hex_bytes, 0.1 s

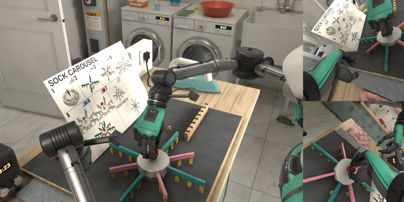R 6 557 629, 0 100 2, -41 1 -91, 23, tips 15 30 124, 24 69 125, 6 67 125, -10 40 62, -21 40 55. L -168 515 499, 0 100 0, 18 0 -98, 24, tips 15 -27 124, 23 -67 125, 6 -66 126, -10 -40 66, -22 -39 60. Base. Camera 648, 0 52 86, 100 0 0

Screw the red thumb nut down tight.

8007FB7FE7FF800A23EAD80281A8018037E68008017F18008018017E97FA7FE7EA800800800800800800BF6800800800800800800800800800800800800800800800800800800
